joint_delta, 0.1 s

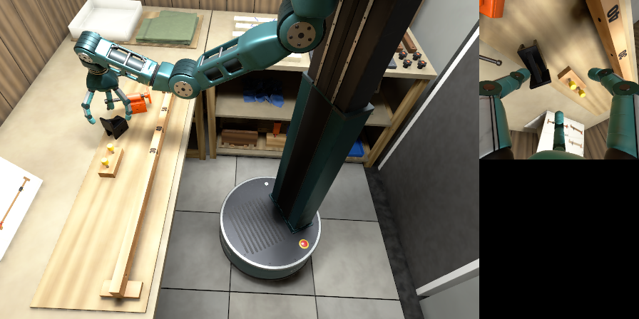R joints 32 50 63 -20 -99 -117, 553 -290 139, 12 27 -96, 14 95 28, 105, tips 0 -61 152, 53 31 153, -53 31 153. Torso joints 670. Base. Camera 503 526 843, -30 -53 -79, -90 43 5

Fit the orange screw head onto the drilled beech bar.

R500499499500501501501t500500500i501500500m499500500 B500500500
